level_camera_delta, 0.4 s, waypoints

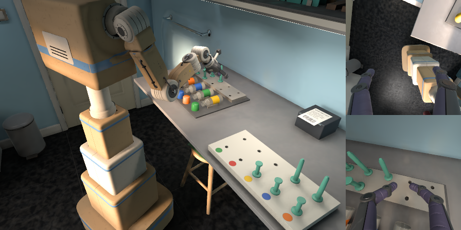R 241 574 1183, 56 71 44, 62 -1 -78, 26, tips 0 -22 146, 0 21 147. L -363 472 1340, 0 100 -1, 76 -1 -65, 126, tips 0 75 146, 0 -74 147. Base. Camera 671, -2 57 82, 100 4 0

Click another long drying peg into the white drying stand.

R504502495501500501501t500500500i500500500 L505498495501500500500 B501525530
